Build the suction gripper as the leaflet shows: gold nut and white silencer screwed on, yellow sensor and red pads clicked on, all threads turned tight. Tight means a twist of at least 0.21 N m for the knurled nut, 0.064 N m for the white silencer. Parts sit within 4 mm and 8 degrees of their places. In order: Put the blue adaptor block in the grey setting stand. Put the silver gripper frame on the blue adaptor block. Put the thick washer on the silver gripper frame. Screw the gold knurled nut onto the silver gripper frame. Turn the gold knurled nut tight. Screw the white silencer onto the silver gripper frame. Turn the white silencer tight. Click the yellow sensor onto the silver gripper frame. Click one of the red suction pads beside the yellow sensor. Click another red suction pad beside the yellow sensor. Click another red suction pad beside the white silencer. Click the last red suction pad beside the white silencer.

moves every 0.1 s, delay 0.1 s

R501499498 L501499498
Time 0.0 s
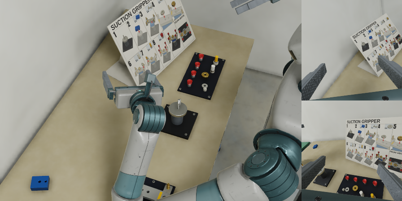C549 R580729563411542485505543590128e693764557 L482727472473530591596517523128e486778369

B497498501
B488493504
B477486507
R505498499 L505497499 B466479510
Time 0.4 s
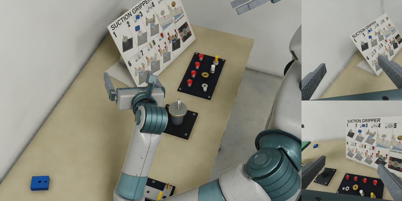C549 R583729562411543484504543590128e697765558 L486727471472531591596517524128e492778368

B457473513
B452469515
L501499500 B449468516
B449468516
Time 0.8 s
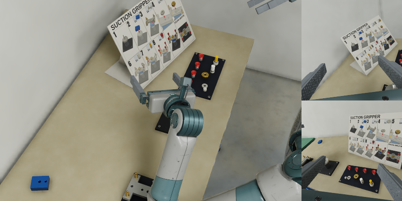C549 R603729563412542480500543590128e715764564 L510727467468530590594517528128e519778364

B452469515
B457473514
B465478511
B475484508
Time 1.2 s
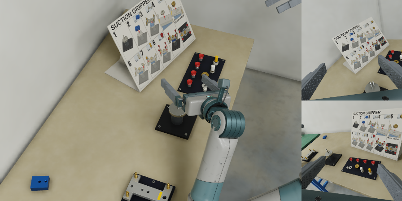C549 R620729565412542476496543590128e732764570 L531726465464530588593518532128e544778362

B486491504
hold
hold
hold
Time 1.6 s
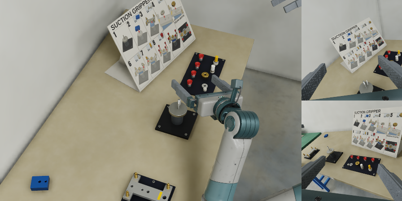C549 R622729565413542476496543590128e735764572 L534727465463530588593517533128e549779362

hold
hold
hold
hold
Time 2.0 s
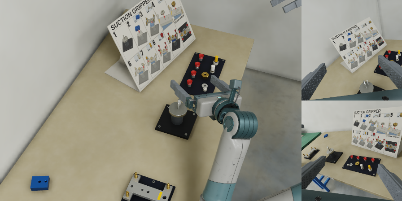C549 R622729565413542476496543590128e735764571 L534727465463530588593517533128e548778362

hold
hold
hold
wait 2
R500499498
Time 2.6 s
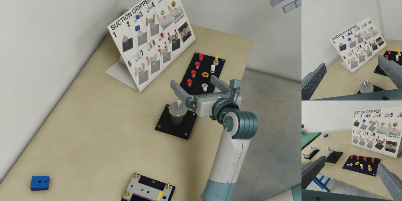C549 R622729565413542476496543590128e735764571 L534727465464530588593517533128e548778362

R498500498
R496500497500499500500
R494501497e494501504
R492501496e491502505
R490502496499499500500e490502505
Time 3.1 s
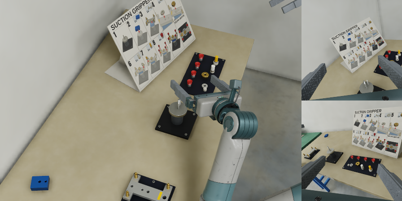C549 R620729565413542475495543590128e733765572 L534727465463530588593517533128e548778362

R488502495499498500500e489501506
R486503494e489501506
R484503493500498500500e485501508
R482504492500498500500e484501508
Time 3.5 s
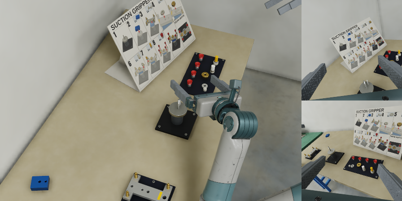C549 R615731563414542472493544589128e729765575 L534727465463530588593517533128e548778362

R481504491500497500500e483500509
R480504490500497500500e482499509
R478505490500497499500e481499510
R477505488500497499500e479498511
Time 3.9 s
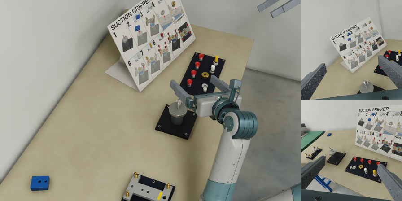C549 R608733560415542469490544589128e722765578 L534727465463530588593517533128e548778362

R476505487501497499500e479497511
R476505486501497499500e478496511
R475506486502497499500e478495511
R475507485502496499500e477494511
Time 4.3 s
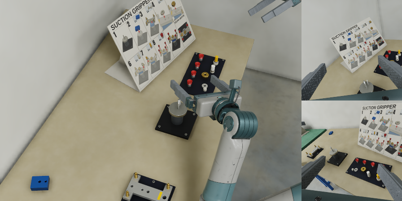C549 R599735556417544466487544589128e715763582 L534727465463530588593517533128e548778362

R475507485502497499500e477493511
R476507484502497498500e477491511
R476508484503497498500e478489511
R477509484504497498500e478488511
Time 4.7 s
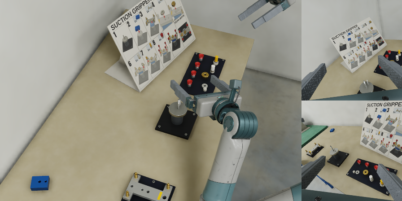C549 R589738551420547464484542589128e707760586 L534727465463530588593517533128e548778362

R478509485504497498500e479488510
R479510486505498498500
R480510487505498498500
R481512487505498498500e482484509
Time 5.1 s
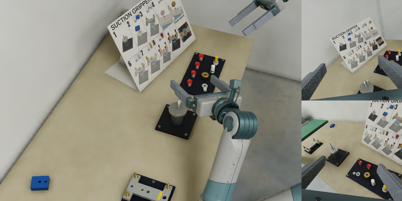C549 R581742546422551464482537591128e699755590 L534727465463530588593517533128e548778362

R483512489506498498500e484482509
R484513491506499498500e485482508
R486513493506499498500e487481507
R488514495506500497500e486482506
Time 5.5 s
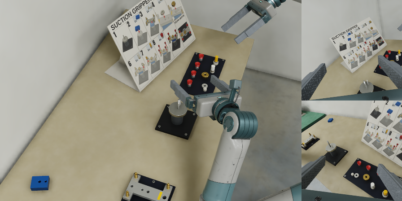C549 R574747542425556466481531593128e694748593 L534727465463530588593517533128e548778362

R490514497506500497500e489482506
R491515499507500498500e491482505
R493515500507501498500e494481505
R494515502507501498500e494482504
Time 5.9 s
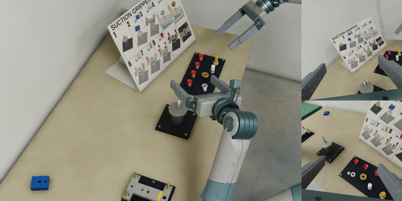C549 R570752542427561470482524595128e691741595 L534727465463530588593517533128e548778362

R496515504506501497500e495483504
R497515506506501498500e497483503
R498515507506502498500e499485503
R500514508506502498500e499485502
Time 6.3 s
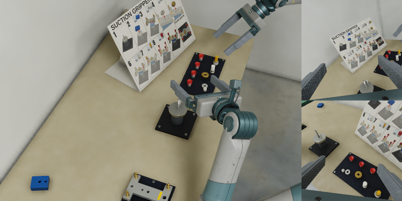C549 R568758543428566476484517597128e690735596 L534727465463530588593517533128e548778362

R501514509506502498500e500486502
R502514510505502498500e500488501
R503513511505502498500e501487501
R504512511505502498500e502488501
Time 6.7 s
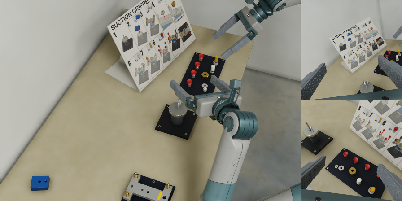C549 R568764547429569483487511598128e691730597 L534727465463530588593517533128e548778362

R504511511504502498500e503489501
R505511511504502498500e504491501
R505511511504502499500e503492500
R505510510504502499500e502493500
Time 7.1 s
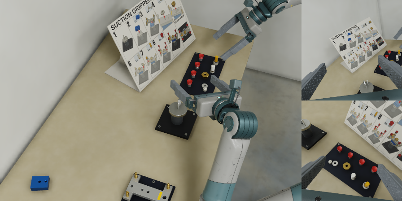C549 R569768552431571488489506599128e693726597 L534727465464530588593517533128e548778362

R505509509503502499500e503495500
R505508508502502499500e503495500
R505507508502502499500e502495500
R505506507502501499500e502495500
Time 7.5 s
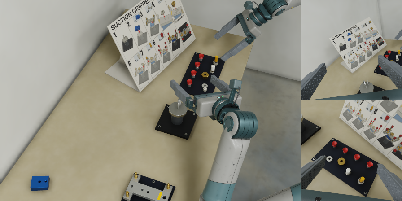C549 R571772555431572492492503600128e695724597 L534727465464530588593517533128e548778362

R504505506502501499500e501497500
R504504505e501497500
R504504504501501500500
R503502503501501500500
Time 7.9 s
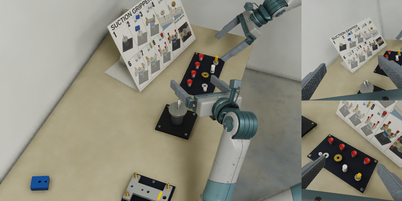C549 R572774558432573494493501600128e696722596 L534727465464530588593517533128e548778362

R502501501
R501500500
hold
hold
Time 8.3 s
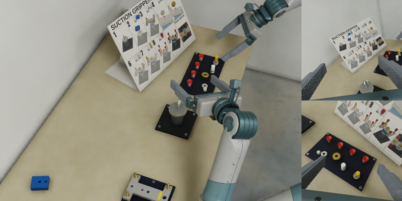C549 R573775559432573495494500600128e696722596 L534727465464530588593517533128e548778362

R501499499
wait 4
R501498498
R501497497
hold
hold
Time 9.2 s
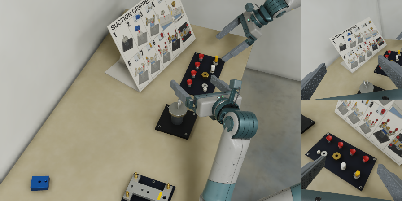C549 R573775558432573495494500600128e697722596 L534727465464530588593517533128e548778362

hold
hold
B506504498
B516511494
B528519489
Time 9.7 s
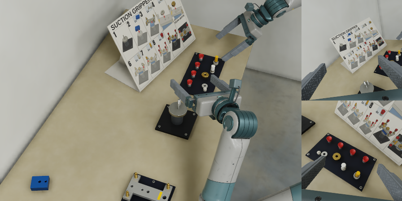C549 R572775559432573496494500600128e694722595 L532726465464530588593518532128e544778363

B538525486
B545530484
B549532483
B548532483
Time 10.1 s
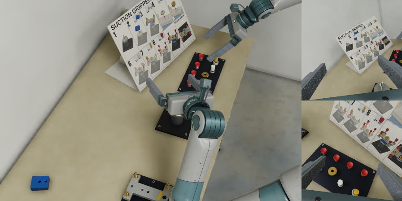C549 R554775558432573499499500600128e679722590 L510727467468530590595517528128e519779364

B544529484
B537524486
B527518490
B515510494
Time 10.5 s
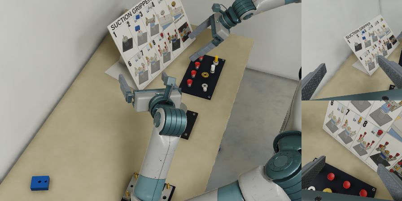C549 R540775559432573502503500600128e668722585 L492727470472530591596517523128e497778367

hold
hold
hold
hold
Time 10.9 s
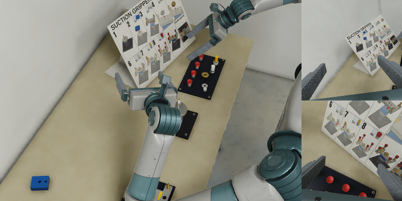C549 R541775560432573502504500600128e667722585 L493726471473530591596518523128e495778367

hold
hold
hold
hold
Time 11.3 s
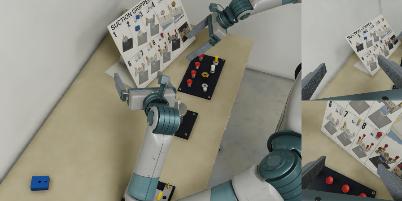C549 R540775560432573502504500600128e667722585 L491727471473530591596517523128e495778367

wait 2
R500499499
hold
L499500497500500500460
L494503494499500499460
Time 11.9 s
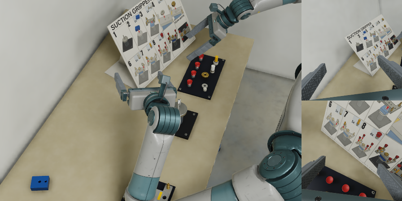C549 R540775560432573502504500600128e667722585 L492727471473530591596517523128e496778367

L485509487498501499467
L473517480496502497500
L464523473495503497500
L456526468494503496500
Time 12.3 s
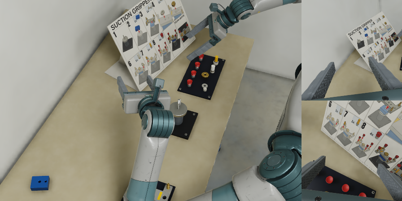C549 R540775560432573502504500600128e667722585 L485731466475534591597516521084e497779358

L453529465493503496500
L452530464492502495500
L452530464492502496500e506495472
L452530465492502496500e504495479
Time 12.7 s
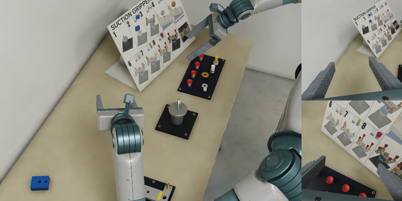C549 R540775560432573502504500600128e667722585 L468742454481543588598512516084e500778344

L452530465492502496500
L452530465492502496500
L452530465492502496500
L452530465492502496500
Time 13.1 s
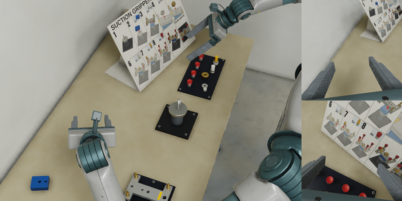C549 R540775560432573502504500600128e667722585 L450753442486552584599508511084e500774338

L452530465492502497500
L452530465492501497500
L452530465492501497500e488484507
L452531465491501497500e486482511
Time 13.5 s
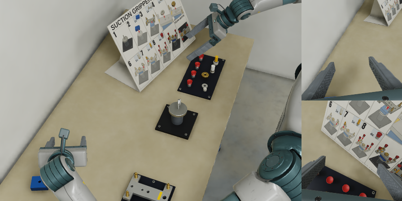C549 R540775560432573502504500600128e667722585 L433764430491561579600504508084e497769337

L453529466492501497500e484480515
L456527468492501498500
L463523473493501498500
L473517480494501499500
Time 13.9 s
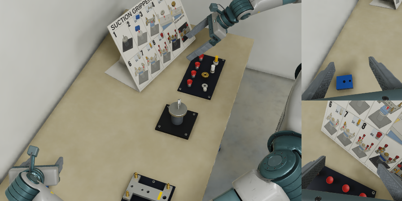C549 R540775560432573502504500600128e667722585 L416775418496568574600501505084e492761342

L484510488496500500500
L493504494
hold
hold
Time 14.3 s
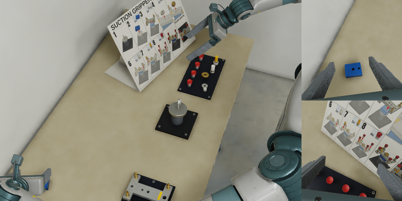C549 R540775560432573502504500600128e667722585 L410779414497571571600500504084e490758344

hold
hold
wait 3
L502498499
hold
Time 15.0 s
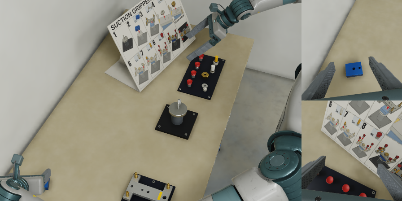C549 R540775560432573502504500600128e667722585 L410778414497571570600500504084e490758344

hold
L501499500
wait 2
L501501501497500500500
L501505504494500500500
L501512508488500499500
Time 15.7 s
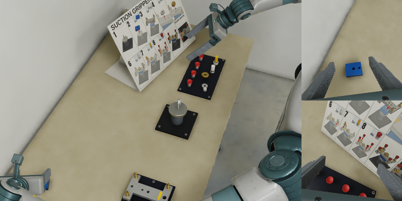C549 R540775560432573502504500600128e667722585 L410779414497572569600500504084e489758345

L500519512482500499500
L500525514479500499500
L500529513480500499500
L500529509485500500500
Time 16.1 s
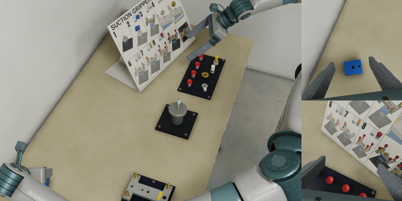C549 R540775560432573502504500600128e667722585 L410786419498585552600500504084e486754353

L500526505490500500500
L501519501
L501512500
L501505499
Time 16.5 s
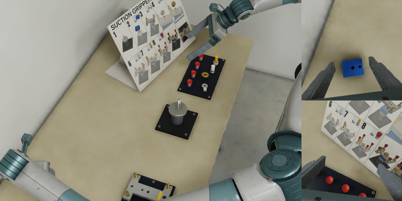C549 R540775560432573502504500600128e667722585 L410795421499591542600500504084e485755356

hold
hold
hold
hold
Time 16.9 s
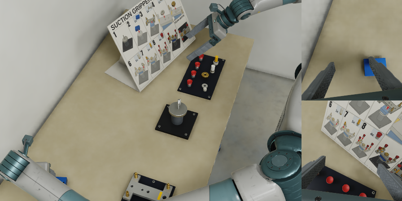C549 R540775560432573502504500600128e667722585 L410796421498591542600500504084e486755356

hold
L503497499
L506494499500501500500
L514492499500503500500
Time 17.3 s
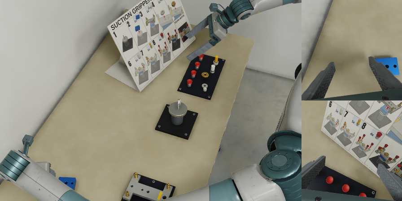C549 R540775560432573502504500600128e667722585 L410796421499591542600500504084e486755356

L522492499500506501500e504508492
L526497499500507500500
L524503499500507500500
L517506499
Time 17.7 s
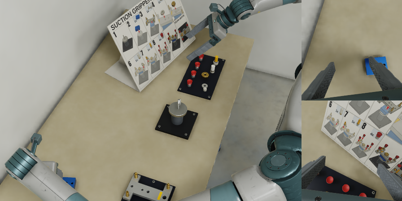C549 R540775560432573502504500600128e667722585 L418795420501591542600501497084e488759352

L510506499
L504503499501501500500
hold
hold
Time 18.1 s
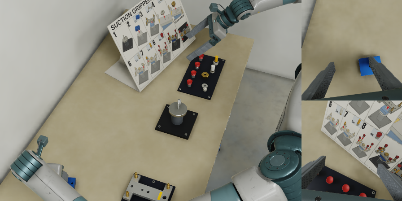C549 R540775560432573502504500600128e667722585 L420796420502591542600501494084e489761350

hold
L503497499
L507494499
L515492499
L523492498
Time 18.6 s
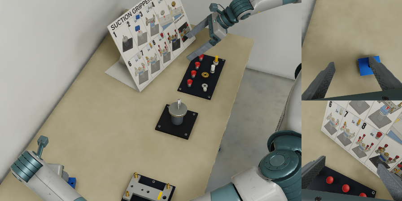C549 R540775560432573502504500600128e667722585 L422795420502591542600501494084e490761348

L527497497
L526503497500501499500
L518506498
L510506499
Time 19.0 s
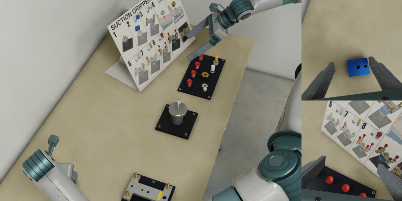C549 R540775560432573502504500600128e667722585 L430795419502591542600501494084e493764343

L504503500
hold
hold
hold
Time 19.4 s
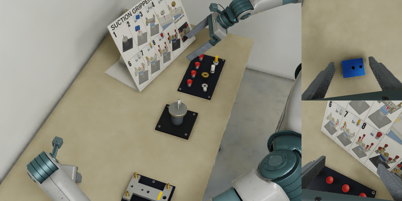C549 R540775560432573502504500600128e667722585 L432796419503591542600500494084e493765342

L501503500
L501506500
L502511500
L502513500
L502512500
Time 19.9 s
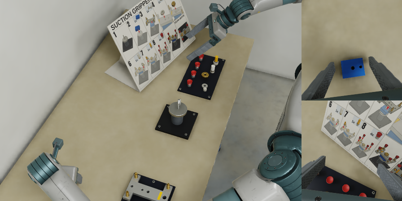C549 R540775560432573502504500600128e667722585 L432799420503591542600500494084e494766342

L501508499
L501504499
hold
hold
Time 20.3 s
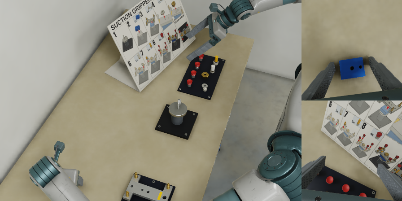C549 R540775560432573502504500600128e667722585 L432802420503591542600500494084e495767342

L501499500500499500460
L501499500500499500460
L501499499500500500460
L501499499500500500490
